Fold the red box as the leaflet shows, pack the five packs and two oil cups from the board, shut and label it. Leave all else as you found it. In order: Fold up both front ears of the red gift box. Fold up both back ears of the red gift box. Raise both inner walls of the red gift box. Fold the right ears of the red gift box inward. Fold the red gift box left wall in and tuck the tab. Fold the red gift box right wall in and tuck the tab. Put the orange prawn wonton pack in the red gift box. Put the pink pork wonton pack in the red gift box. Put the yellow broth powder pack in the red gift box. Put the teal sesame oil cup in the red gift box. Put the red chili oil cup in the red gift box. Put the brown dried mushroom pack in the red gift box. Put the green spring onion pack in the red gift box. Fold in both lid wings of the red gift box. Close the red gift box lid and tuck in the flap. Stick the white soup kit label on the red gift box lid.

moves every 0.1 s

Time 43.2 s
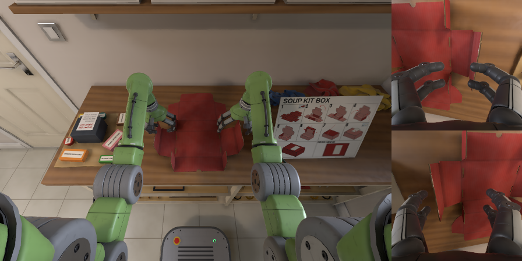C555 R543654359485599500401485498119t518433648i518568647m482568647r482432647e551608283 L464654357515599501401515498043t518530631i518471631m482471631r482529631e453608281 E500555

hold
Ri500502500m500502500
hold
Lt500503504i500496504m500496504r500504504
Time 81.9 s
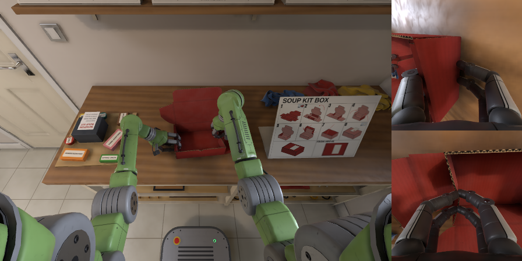C555 R530669364498599515401500489000t517498644i518508647m482506645r482496645e545620280 L475683353560579509421561492015t518506641i518475641m482476642r482508640e448622273 E500555

L500512496498501493500t500503500i500501500m500501500r500504501
L500513496498501494500r500505502
L500515496498501494500t500502501
L500517496498501493500t500510506i500495505m500495504r500514507
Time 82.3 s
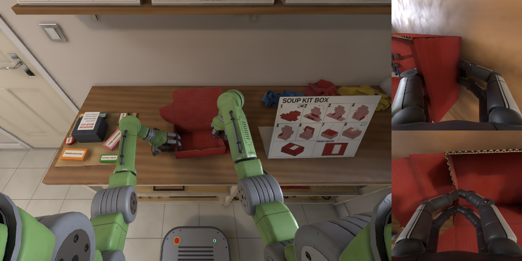C555 R530669364498599515401499489000t517498644i518508647m482506645r482496645e545620281 L475683353562578510422563493020t518509641i518473642m482473642r482507640e448623273 E500555

Lt500499502i500513501m500513500r500497502
L501518496497501495500t500486494i500534489m500534489r500481491
L501519496497501497500t500477486i500549475m500549475r500469479
L501520496497501497500t500483490i500538483m500538483r500472484
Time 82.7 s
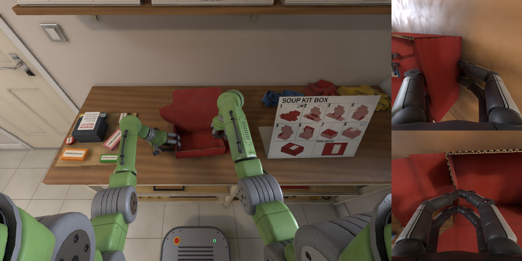C555 R530669364498599515401499489000t517499644i518508647m482506645r482496645e544620281 L475683354560579510421561492010t518507642i518481641m482480641r482508641e448623273 E500555

L500521496497501496500t500486492i500527491m500527490r500475487
L500521496497501496500t500484490i500530488m500530487r500472484
L501521496497501497500t500482489i500534485m500534484r500469481
L501521496497501497500t500482489i500535484m500535483r500468480
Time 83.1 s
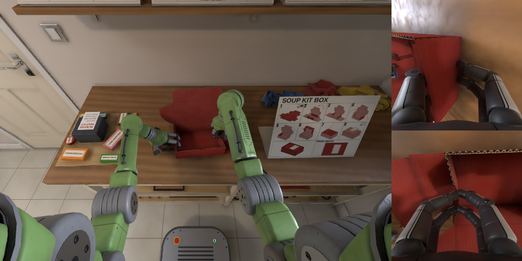C555 R530669364498599515401499489000t517499644i518508647m482506645r482496645e545620281 L475683354558581510420559492008t518505641i518481641m482481641r482508641e448622274 E500555

L501520496497501497500t500482489i500535483
L501520496497501498500
hold
L501520496497501498500m500535482
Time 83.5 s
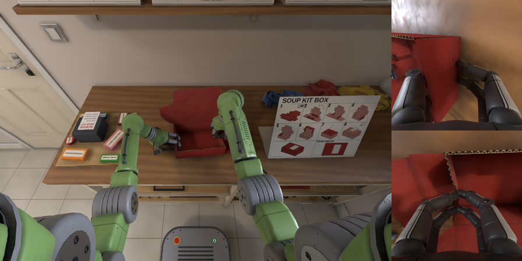C555 R530669364498599515401499489000t517499644i518508647m482506645r482496645e545620281 L475683354557582509419558492007t518504640i518481641m482481642r482507641e449622274 E500555

hold
hold
hold
hold
R502514499t501500501 L502519496t500490494i500522491m500523491r500480489
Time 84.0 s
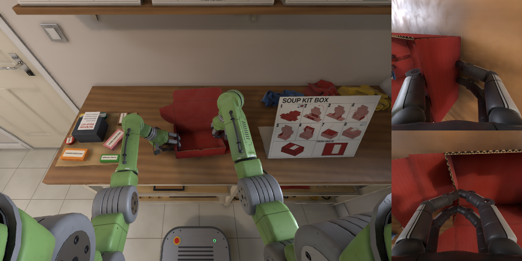C555 R530669364498599515401499489000t517499644i518508647m482506645r482496645e545620281 L475683354557582509419557492007t518504640i518481641m482481642r482507641e449622274 E500555

R502511499t501495502i500497498m500499500r500499500 L502517496t500498499i500504499m500504499r500496499
R502507500t501489503i500504499m500506501r500492501 L502515496497501498500t500501500i500499500m500499500r500501500
R502501500t501486502i500508499m500510501r500488501 L502511496i500501500m500501500r500501500
R502495500t502487502i500509500m500511502r500488502 L502507496498500501500t500501500i500502500m500502500r500502501
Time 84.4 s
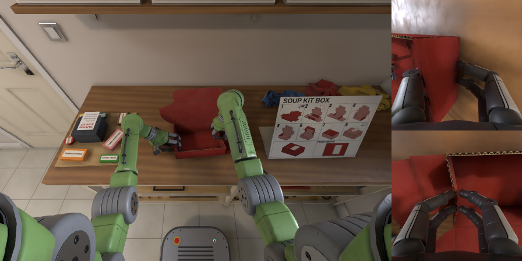C555 R531669362498599513401500489010t517487646i518513646m482512646r482488646e545620279 L475683352557582508419558492013t518505640i518476642m482477642r482506640e449622271 E500555

R501485500i500506500r500493501 L503502496498500504500t500501500m500502500r500503501
R501478499t501499500i500502500m500502500r500498500 L504495497497500510500m500503500
R501474498 L505487497497500516500t500510506i500497505m500497504r500509506
R501474498t500501500 L505482499498500521500t500505504i500501503m500501502r500502503
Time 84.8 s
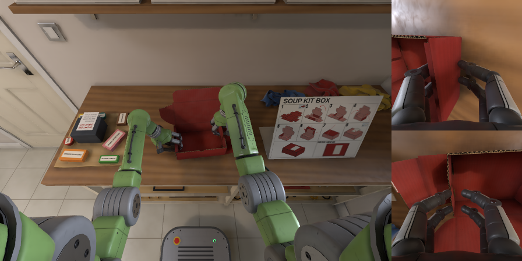C556 R531661362499599513401500489017t519484647i518516646m482516647r482484647e545616279 L476681350546589505412546490015t518509642i518477643m482478643r482510642e451620270 E500555

R500479498 L504482501497500523500t500504502i500504501m500504501
R500486499 L504486505497500524500t500508502i500504501m500504502r500507502
L504490508497500524500t500508502m500502502
L504494508498500520500
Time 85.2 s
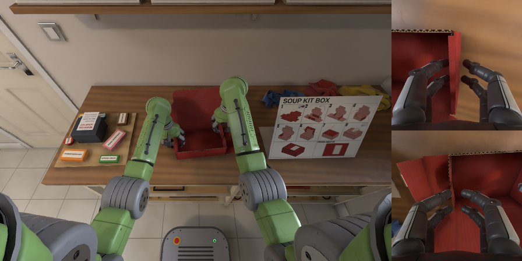C555 R531655362498599513401500489016t519484647i518516646m482516646r482484647e544614280 L476675353511599501401511489024t518519646i518480646m482480647r482518646e457615275 E500555

L503496506499500515500
L501498502499500509500
hold
hold
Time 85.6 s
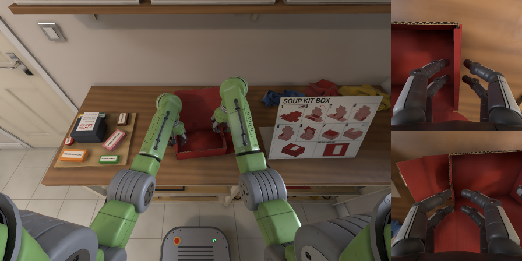C556 R531655361498599513401500489016t519484647i518516646m482516646r482484647e544614280 L476674354500600500401500489024t518520647i518480646m482480647r482519646e460613278 E500555

hold
hold
R500500499
L500500499
L499499497
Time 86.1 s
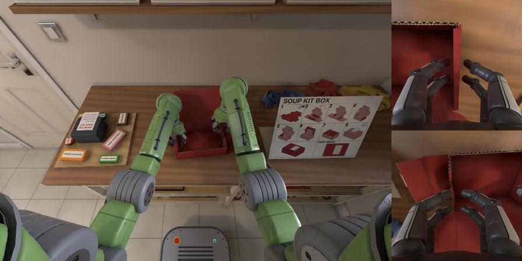C555 R531655362498599513401500489016t519484647i518516646m482516646r482484647e544614280 L476674354500600500401500489024t518520647i518480646m482480647r482520646e460613278 E500555

L499499496
hold
hold
hold
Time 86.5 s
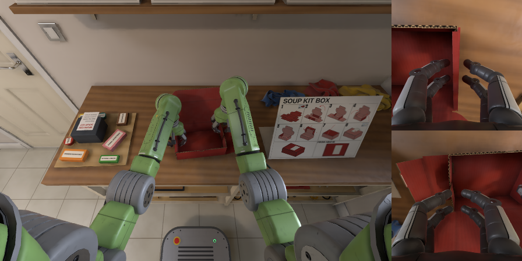C555 R531655362498599513401500489016t519484647i518516646m482516646r482484647e544614280 L476674354500600500401500489024t518520647i518480646m482480647r482520646e460613278 E500555

hold
L500500498500499500500
hold
L500500498500499500500
hold
Lt500495500i500504500m500505500r500496500
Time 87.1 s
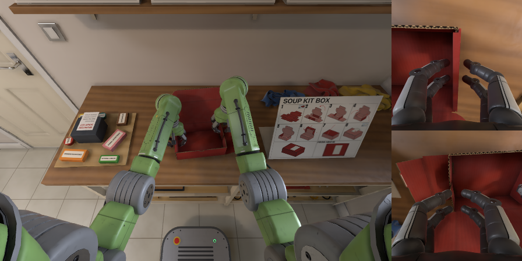C555 R531655362498599513401500489016t519484647i518516646m482516646r482484647e544614280 L476674353500600500401500487024t518520647i518480646m482480647r482520646e460613278 E500555

hold
Lt500495500i500504500m500505500r500496500
Lt500495500i500504500m500505500r500496500
Lt500495500i500504500m500505500r500496500
